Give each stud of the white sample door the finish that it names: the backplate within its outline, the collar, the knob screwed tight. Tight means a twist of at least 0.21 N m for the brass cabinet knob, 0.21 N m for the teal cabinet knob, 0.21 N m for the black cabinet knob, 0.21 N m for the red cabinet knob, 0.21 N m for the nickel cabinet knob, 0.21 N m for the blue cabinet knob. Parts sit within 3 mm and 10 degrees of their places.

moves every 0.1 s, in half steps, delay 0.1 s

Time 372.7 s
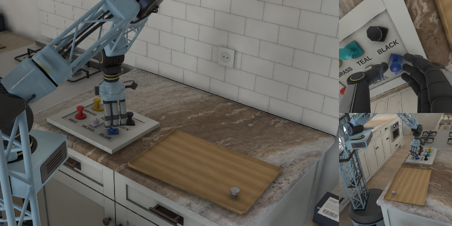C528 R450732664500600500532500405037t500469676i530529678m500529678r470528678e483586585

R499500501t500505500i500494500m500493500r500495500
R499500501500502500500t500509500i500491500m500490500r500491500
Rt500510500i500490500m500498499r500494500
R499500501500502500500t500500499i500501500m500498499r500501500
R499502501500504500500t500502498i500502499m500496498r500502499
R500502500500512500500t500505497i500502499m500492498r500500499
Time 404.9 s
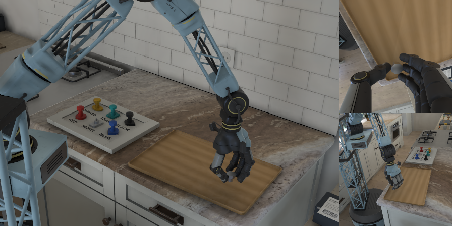C528 R552725575507600505579492561027t500477675i530518677m500527679r470518677e482563550

R417486573501412501500
R417494573501412501500
R417500576501412501500
R415500576501412501500
R416500574501412501500
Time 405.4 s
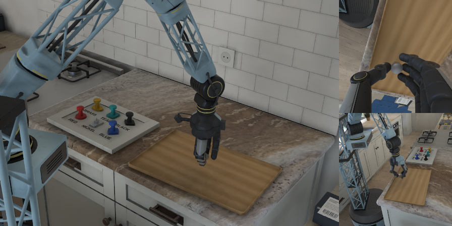C528 R531723594501600509513491599027t500477675i530517677m500527679r470517677e478559548

R416500574501414501500
R417498576503414503500
R416500574503412503500
R416500574503412503500
R416500574501412501500
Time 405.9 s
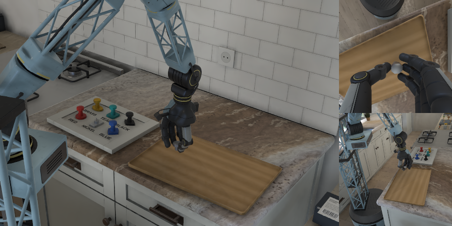C528 R509723613494600508439490579027t500477675i530517677m500527679r470517677e479560551

R416498577501414501500
R416498577500414503500
R417498576500412503500
R416500574500412503500m500487496
R415500576501414501500
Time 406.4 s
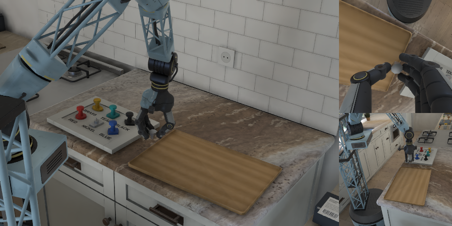C528 R487723632489599501401489513027t500477675i530517677m500527679r470517677e481566560

R413500577501414501500
R415500576501414501500
R416500577500412503500
R415500576500412503500
R415500576501414501500
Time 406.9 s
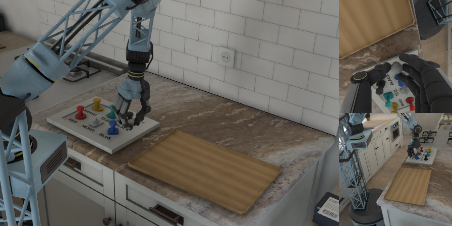C528 R465723651490599492421488439026t500477675i530517677m500527679r470517677e481575575

R413500575500414500500
R413498575500412500500
R413500574500412500500
R415500573500414500500
R424504566500424500500e475544565
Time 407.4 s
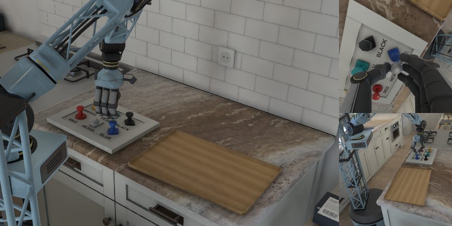C528 R443723670498599487487487402026t500477675i530517677m500527679r470517677e475586594

R437508556500436500500e479542555
R459518536500458500500
R476522519501476501500
R490518507
R499512501
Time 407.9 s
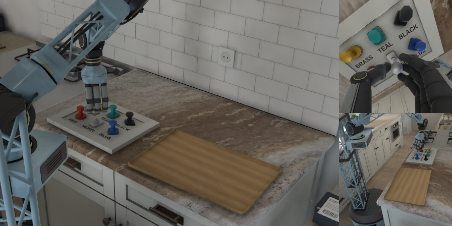C528 R431726680504599487529487405026t500477675i530517677m500527679r470517677e472594603

hold
R499502499500500500500
hold
hold
hold
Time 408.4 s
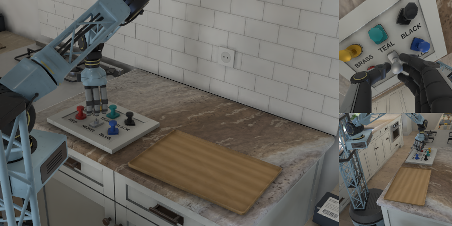C528 R431727680504599487529487405026t500477675i530517677m500527679r470517677e472594604

R501502499
R500506497
R500510497
R500512497500500503500
R500510497
R501508499
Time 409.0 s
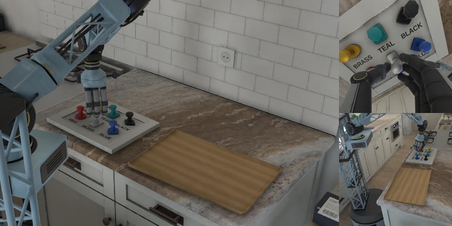C528 R431730680502599487529487405026t500477675i530517677m500527679r470517677e473596604

R500508500
R500510500
R500508500t500506499m500486496
R500506500
hold
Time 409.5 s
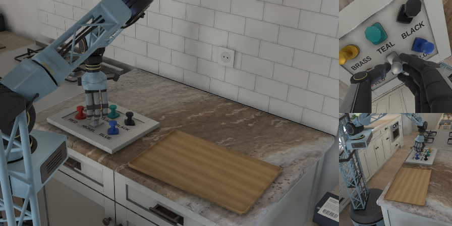C528 R431732680502599487529487405027t500476675i530517677m500526679r470517677e473597605

hold
hold
R499500499506508500500
R500500497510518501500
R501500499511534500500
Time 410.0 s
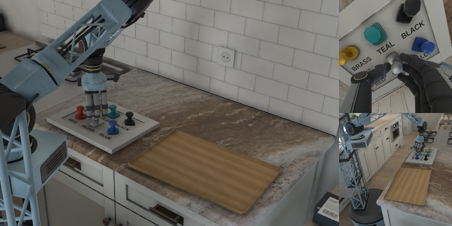C528 R431732680502600491523491403026t500476676i530517677m500526679r470517677e473595603

R501500499511550500500t500508498i500499500r500499500
R501500499511568500500e489468489
R501500499511580500500
R503500500508588497500
R503500500503592497500
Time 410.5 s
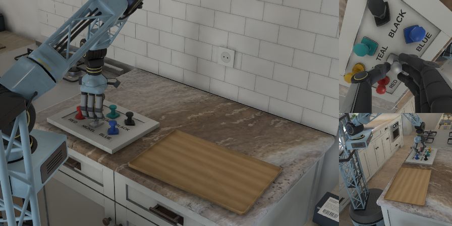C528 R432732679500600500464499407026t500475676i530516676m500525678r470517677e469586601

R503500500501596499500
R503500500501598499500e459472510
R501500499501600499500
R501500499500600500500
R503500497500600500500
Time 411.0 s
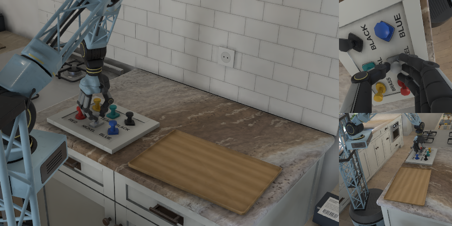C528 R432732679500600500405500468026t500475677i530516676m500525678r470517677e458579604

R503500497499602499500
R503500497500604497500
R501500496500608497500
R501500496499610499500
R501500496499610499500
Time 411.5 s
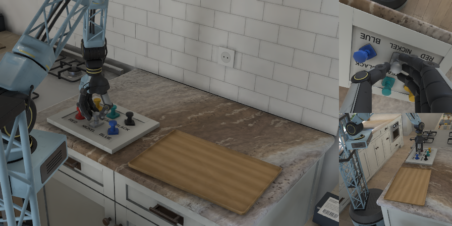C528 R432732679500600500418500557026t500476677i530516676m500525678r470516677e444573608

R499502496499610499500
R499500496500610497500
R499500496499610499500
R499502496499610499500
R497502497499610499500
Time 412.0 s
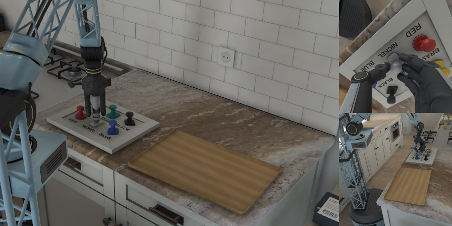C528 R432732678500600500502500600026t500476676i530516676m500526678r470516677e429569612

R497500497499610499500
R497500497499610499500e445498513
R497502497500612500500
R496502499500612500500
R496502499499610499500
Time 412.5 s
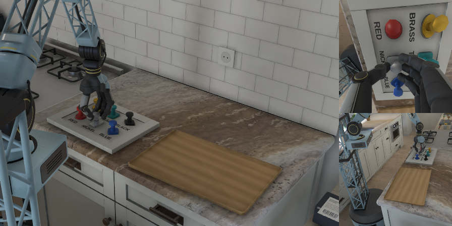C528 R431732679500600501585500553026t500476677i530516676m500526678r470516677e415568615

R497502500499610499500
R497502500500610500500
R497502500500610500500
R499502501500610500500
R499502501500610500500
